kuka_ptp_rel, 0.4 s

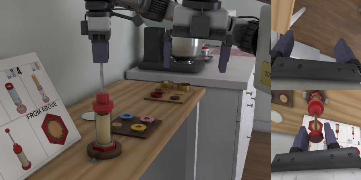R joints 109 16 -94 69 -74 97 -114, 604 -61 1156, 0 0 -100, 21 98 0, 38. L joints 113 49 -87 109 112 -98 131, 461 216 1187, 4 -9 -100, -93 37 -7, 94. Torso joints 306. Base. Camera 723 804 1312, -23 -93 -28, -97 24 -1

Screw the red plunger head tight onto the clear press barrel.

R: PTP_REL {A1 -0.45, A2 0.12, A3 0.58, A4 0.17, A5 -0.50, A6 0.18, A7 -16.87}
R: GRIP(17.0)
L: PTP_REL {A1 -0.09, A2 0.05, A3 -0.05, A4 0.10, A5 -0.09, A6 0.10, A7 0.01}
SET_torso({t1 1.1})
